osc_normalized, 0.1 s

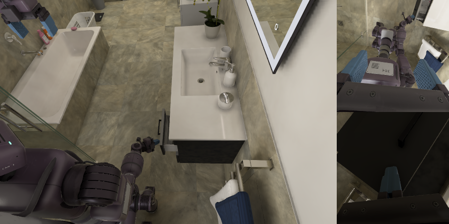R 484 -286 131, 56 -69 -46, 66 2 75, 0. L 458 -33 1017, 0 0 -100, 0 -100 0, 94. Camera -60 -508 1317, 55 11 -83, 5 -99 -10

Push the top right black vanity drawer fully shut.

[0.002, -0.081, 0.000, 0.000, 0.000, 0.000, 1.00, 0.000, 0.000, 0.000, 0.000, 0.000, 0.000, -1.00]
